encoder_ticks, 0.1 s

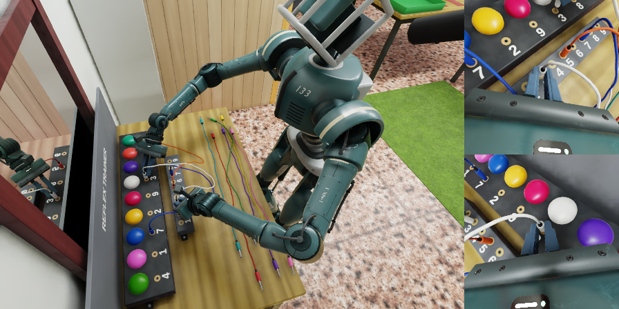R joints 62 27 -77 62 -90 36 -30, 644 -81 76, 44 57 -69, 79 -61 0, 12. L joints 60 43 -86 93 -114 28 0, 541 88 69, 45 -58 -68, -79 -61 0, 11. Torso joints 442. Base. Camera 511 611 930, -20 -61 -76, -96 29 2
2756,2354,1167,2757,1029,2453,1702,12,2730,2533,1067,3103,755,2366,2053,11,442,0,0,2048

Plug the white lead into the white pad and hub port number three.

2755,2349,1166,2746,1032,2460,1696,0,2724,2520,1051,3077,759,2365,2045,0,440,0,0,2048
